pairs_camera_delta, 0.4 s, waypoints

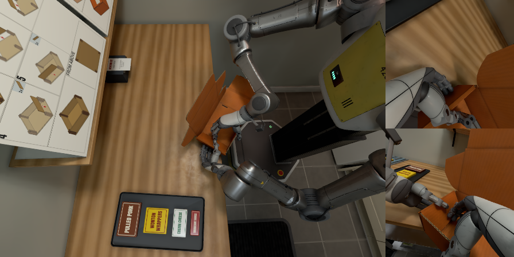R 145 43 794, 0 67 75, -99 -12 11, 86, tips 9 -11 132, 25 91 135, 7 90 135, -11 90 131. L 75 75 782, 2 -82 57, 56 -46 -69, 48, tips 13 -19 134, 25 -82 136, 7 -83 136, -12 -83 132. Base. Camera 814, 3 -34 -94

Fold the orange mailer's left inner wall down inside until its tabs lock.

R: position x=-11 y=-1 z=+4 rotation rx=-0.1 ry=+2.5 rz=-1.7 grip=-17 thumb thumb_x=+1 thumb_y=+13 thumb_z=+3 index index_x=+0 index_y=-5 index_z=+0 middle middle_x=+0 middle_y=-4 middle_z=+0 ring ring_x=+0 ring_y=-7 ring_z=+0 | L: position x=+1 y=+3 z=+9 rotation rx=+2.2 ry=+0.8 rz=+0.5 grip=-16 thumb thumb_x=+1 thumb_y=-7 thumb_z=+0 index index_x=+0 index_y=+0 index_z=+0 middle middle_x=-1 middle_y=+3 middle_z=+0 ring ring_x=-1 ring_y=-12 ring_z=-1 | base forward=+0 left=+0 turn_left=+0.0
